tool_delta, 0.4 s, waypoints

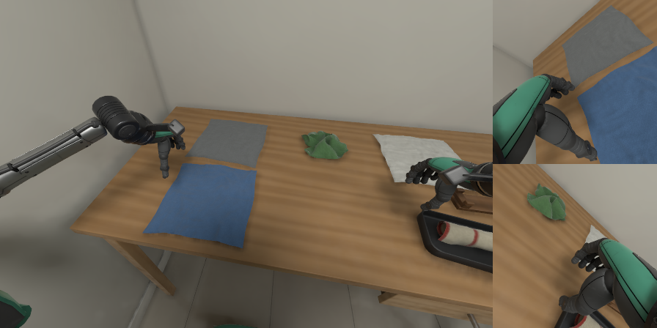R 411 381 291, 3 100 9, 12 -10 99, 59, tips 15 10 124, 21 84 125, 4 84 125, -13 84 122, -27 86 109. L -211 388 418, 0 100 -1, -12 -1 -99, 96, tips 16 13 123, 21 -106 124, 4 -107 125, -13 -107 122, -28 -104 102. Base. Head 7 41. Camera 1384, 0 70 71, 100 0 0

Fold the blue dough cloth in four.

R498499500500500500499t500500500i500500500m500500500r500501500l500500500 L502501499500500500500t500500500i500500500m500500500r500500500l500500499 B502532514 E499500
